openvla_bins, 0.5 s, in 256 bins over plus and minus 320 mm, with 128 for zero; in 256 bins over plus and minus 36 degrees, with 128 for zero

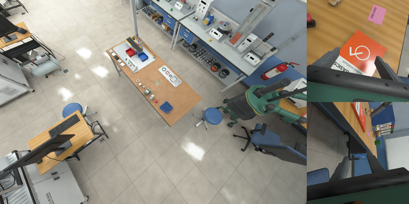R 2308 359 1690, 91 34 23, 33 -24 -91, 49. L 2683 268 1710, 47 63 62, -60 74 -29, 99. Base. Camera 2434, 4 -34 -94

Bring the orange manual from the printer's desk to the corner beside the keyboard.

138 127 139 124 136 118 113 131 135 140 128 128 128 230 128 128 128
